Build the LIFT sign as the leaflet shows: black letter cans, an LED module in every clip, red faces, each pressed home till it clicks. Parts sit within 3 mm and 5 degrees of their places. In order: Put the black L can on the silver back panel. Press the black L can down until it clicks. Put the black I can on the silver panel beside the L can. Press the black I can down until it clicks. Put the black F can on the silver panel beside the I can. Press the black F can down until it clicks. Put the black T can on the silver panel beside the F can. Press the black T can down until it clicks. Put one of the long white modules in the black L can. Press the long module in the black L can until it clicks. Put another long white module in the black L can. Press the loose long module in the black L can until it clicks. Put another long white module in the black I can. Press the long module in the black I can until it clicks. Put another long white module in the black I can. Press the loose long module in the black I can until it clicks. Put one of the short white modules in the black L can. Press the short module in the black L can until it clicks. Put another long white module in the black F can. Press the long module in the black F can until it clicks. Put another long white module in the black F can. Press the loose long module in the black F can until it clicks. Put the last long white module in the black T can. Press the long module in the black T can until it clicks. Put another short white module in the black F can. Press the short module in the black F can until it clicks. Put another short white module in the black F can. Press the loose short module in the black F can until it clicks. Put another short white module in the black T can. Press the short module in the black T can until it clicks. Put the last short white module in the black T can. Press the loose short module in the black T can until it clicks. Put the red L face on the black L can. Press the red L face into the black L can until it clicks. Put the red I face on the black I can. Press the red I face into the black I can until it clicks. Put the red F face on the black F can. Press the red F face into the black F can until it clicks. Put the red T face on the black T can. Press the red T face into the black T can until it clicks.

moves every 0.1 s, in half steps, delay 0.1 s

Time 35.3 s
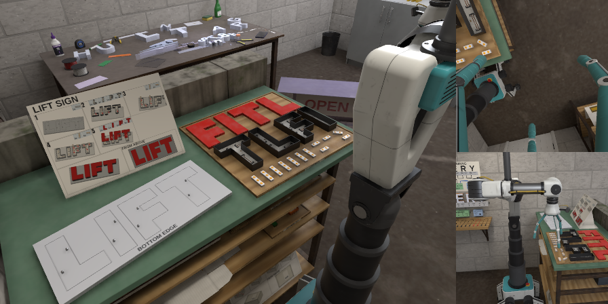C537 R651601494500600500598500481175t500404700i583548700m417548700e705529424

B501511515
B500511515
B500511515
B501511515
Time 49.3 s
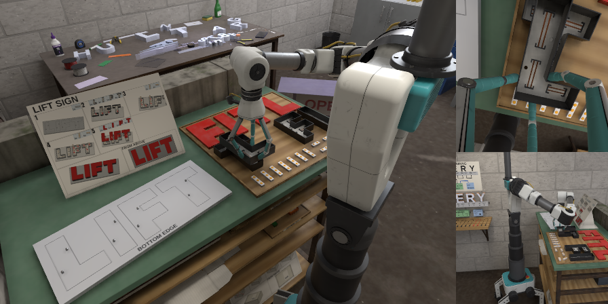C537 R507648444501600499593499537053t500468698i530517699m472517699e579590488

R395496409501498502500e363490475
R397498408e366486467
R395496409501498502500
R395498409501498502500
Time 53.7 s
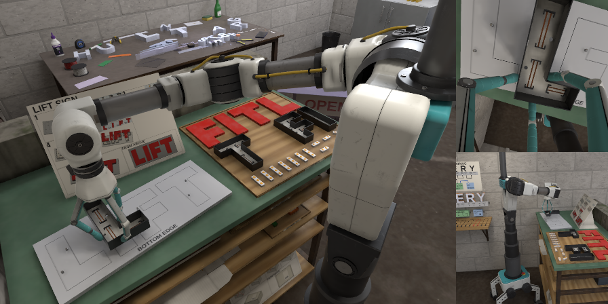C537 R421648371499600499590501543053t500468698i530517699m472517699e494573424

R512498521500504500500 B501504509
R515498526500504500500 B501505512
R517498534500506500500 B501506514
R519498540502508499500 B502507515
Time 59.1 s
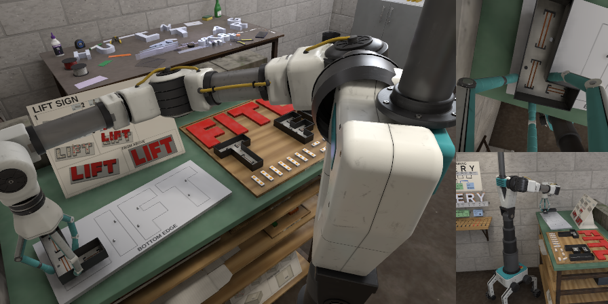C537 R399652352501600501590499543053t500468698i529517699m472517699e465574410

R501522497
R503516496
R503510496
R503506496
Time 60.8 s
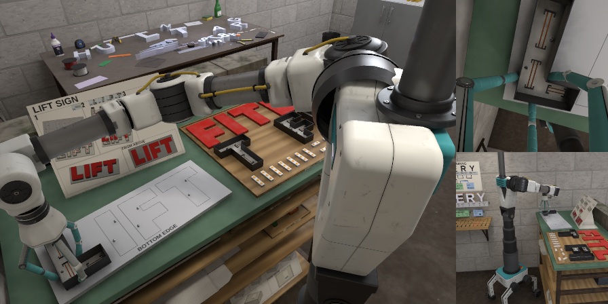C537 R398657352501600501590498544060t500465698i532519699m469518699e465576409

R503468496
R501460497t500501501i499499501m501499501
R498468501500498500500t500503501i497497501m503498501
R495480507500494500500
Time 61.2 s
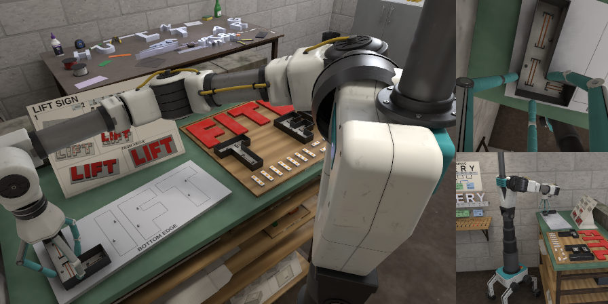C537 R399652351501600501590499544059t500465699i532519699m469518699e465573410

R489490514500488500500t500503500i496497500m503498500
R483494524500482500500t500502500m503498499
R474496533498476501500t500501500m501499500
R470498539498472501500
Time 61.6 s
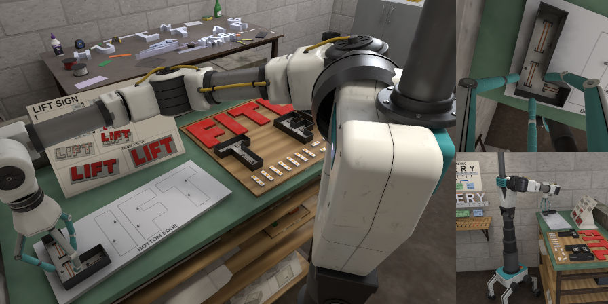C537 R396650355501600501586499550050t500469699i528516700m474516699e465572411

R470498539498472501500
R476498534500476500500
R483498524500482500500
R490498516501488502500
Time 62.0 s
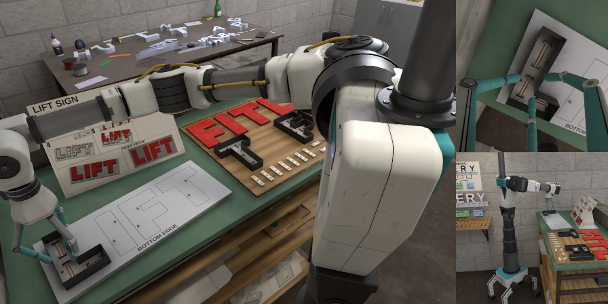C537 R391651361501600500577499563050t500469699i528516700m473516700e465571411

R495500507
R499504503
R501510497500500500500
R503516496
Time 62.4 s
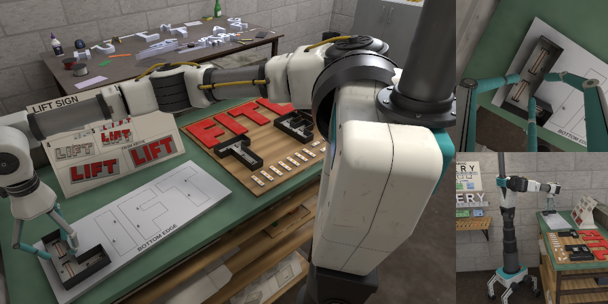C537 R390651363500600500575500566050t500469699i528516700m473516700e465571411

R501518497
R501518497
R501524497
R501528497
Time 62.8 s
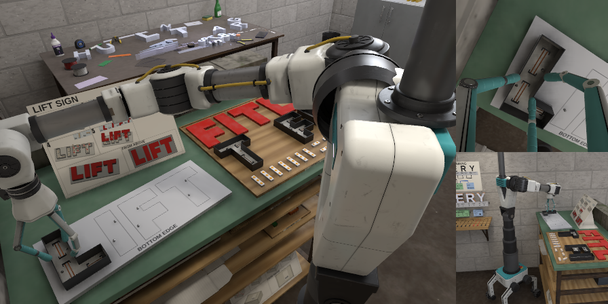C537 R390652363500600500575500566050t500469699i528516699m473516699e464572410

R502528499
hold
Ri499500502m499499502
hold
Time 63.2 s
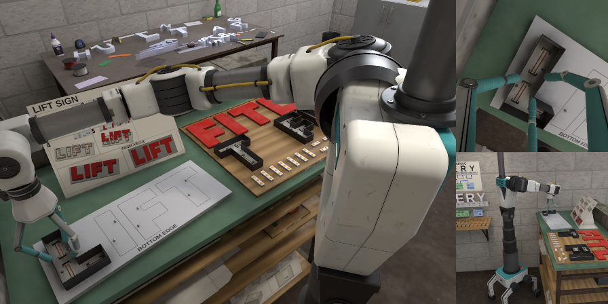C537 R390653363500600501575499566050t500469699i528516698m473516698e464572410

Ri498500502
Rm499499503
Rt500500501i498500503
Rt500496501i502502503m495502503
R504518498t500495501m494502503
R504508498t500496500
R508492503t500494499i508506502m488505502
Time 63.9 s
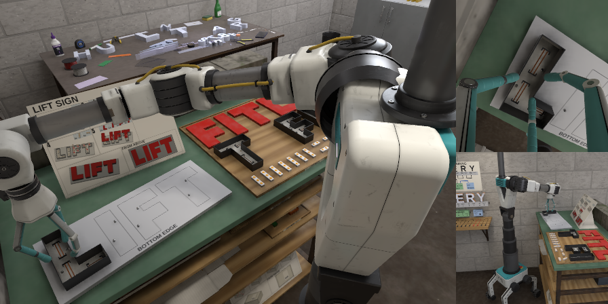C537 R390653363500600501575499566053t500464700i528516699m473516699e464572410

R517476507t500491499i515509501m482509501
R536472525i516510501m481510501
R558472541i507504499m494504499
R582484563i499499499m503499499
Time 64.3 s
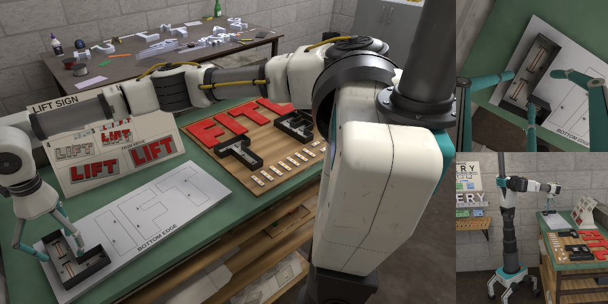C537 R393650365500600501575500566083t500456699i542525701m455525701e467571418

R596492573500502500500m506498499
R604496581m504498499
R608498581499502498500
R609498583
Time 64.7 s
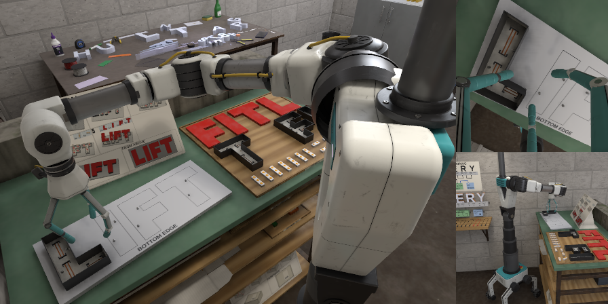C537 R409648378499600501575500566078t500455699i540523700m460523699e480571437

R609498583499502498500
R607498583
R607498583501502497500
R606498582
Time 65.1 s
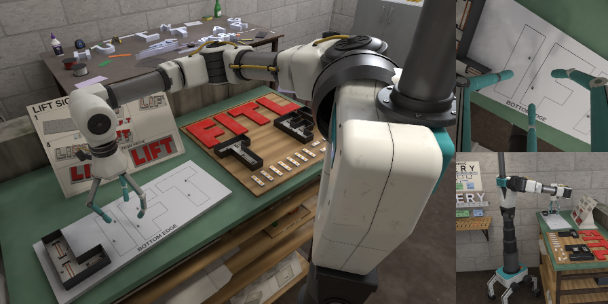C537 R427648393499600500576501565077t500455699i540523700m461522699e497571453

R608498581501502497500
R608498581
R609498583499502498500
R607498583
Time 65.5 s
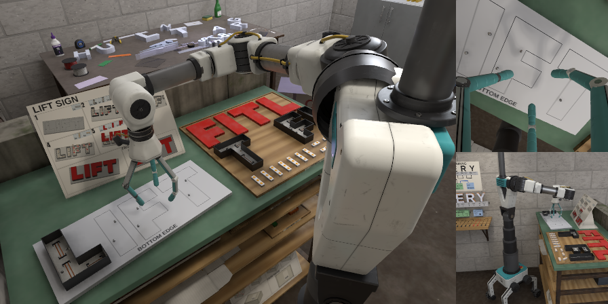C537 R446648408499600500577500564077t500455699i540523700m461522699e518568465

R607498583
R607498583501502497500
R606498582
R609498583
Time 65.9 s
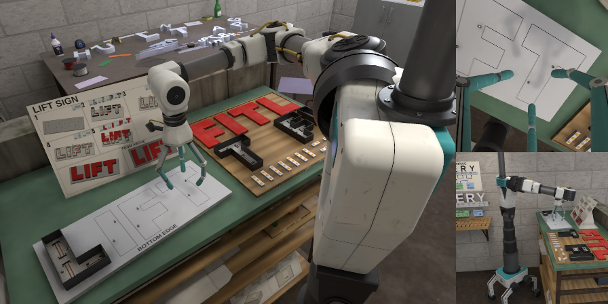C537 R464648423500600500577500563077t500455699i540523700m461522699e541563472

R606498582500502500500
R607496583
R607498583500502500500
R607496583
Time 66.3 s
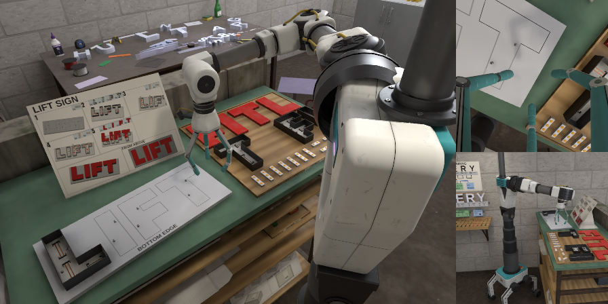C537 R482649438500600500578500563077t500455699i540523700m461522699e565556472

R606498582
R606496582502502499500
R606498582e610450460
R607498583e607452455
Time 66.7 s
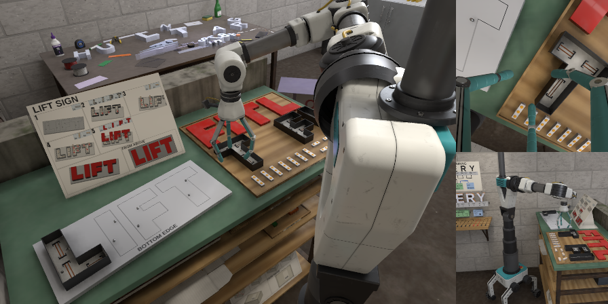C537 R501648453500600500578500562077t500455699i540523700m461522699e586546467

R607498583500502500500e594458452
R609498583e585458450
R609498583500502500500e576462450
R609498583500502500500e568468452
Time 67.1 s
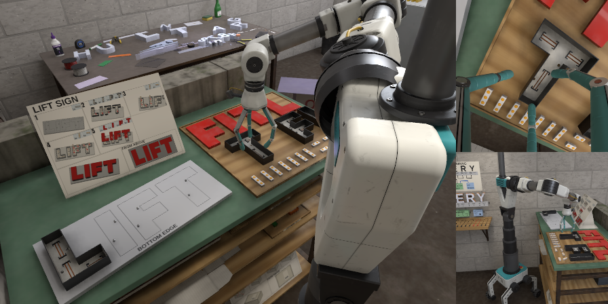C537 R519649468500600500579500561077t500455699i540523700m461522699e602538458

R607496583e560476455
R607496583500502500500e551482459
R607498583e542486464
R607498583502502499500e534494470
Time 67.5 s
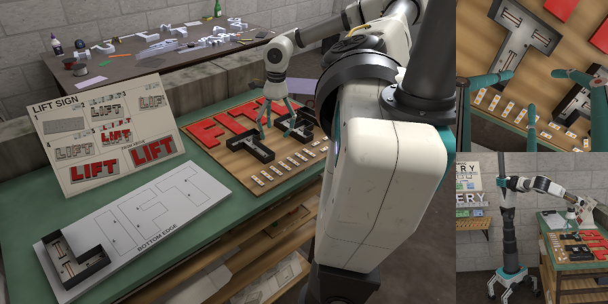C537 R538648483500600500580500560077t500455699i540523700m461522699e612534451

R606498584502502499500e530500474
R606496584e525506479
R607498583502502499500e519510484
R606498582e516516488
